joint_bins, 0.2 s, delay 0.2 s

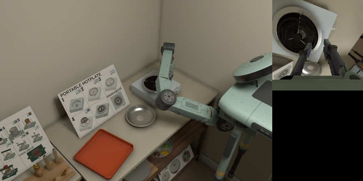R joints -47 109 70 98 67 106 15, 692 -48 153, -1 -1 -100, -95 -30 1, 37. Torso joints 592. Camera -141 1058 1256, 54 -53 -66, -70 -71 -1

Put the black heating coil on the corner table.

132 127 132 120 132 127 133 80 128
